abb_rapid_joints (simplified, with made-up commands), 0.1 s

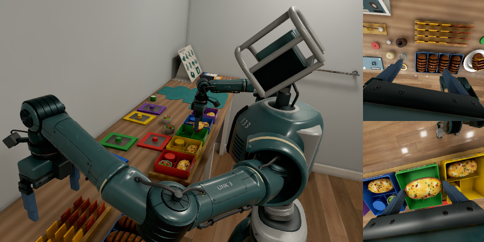R joints 102 91 -106 112 -91 87 20, 350 -452 110, 0 1 -100, 0 100 0, 94. L joints 104 59 -83 75 -88 110 7, 498 421 279, 0 0 -100, -18 -98 0, 102. Torso joints 450. Base. Camera 127 818 714, 22 -88 -42, -96 -27 8
T_ROB_R: MoveAbsJ [102.2,91.5,-105.5,112.0,-91.4,86.7,20.4], v10, fine, tool0;
T_ROB_R: g_MoveTo 93.8;
T_ROB_L: MoveAbsJ [104.2,58.7,-83.4,74.7,-87.7,109.8,6.6], v10, fine, tool0;
T_ROB_L: g_MoveTo 102.0;
Set_torso [450.4];
Set_base [0.0,0.0,0.0];

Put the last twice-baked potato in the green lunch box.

T_ROB_R: MoveAbsJ [101.8,92.5,-105.6,111.7,-91.7,86.4,19.6], v40, fine, tool0;
T_ROB_R: g_MoveTo 92.1;
T_ROB_L: MoveAbsJ [104.2,58.8,-83.4,74.8,-87.7,109.8,6.6], v10, fine, tool0;
Set_base [0.0,0.1,0.0];
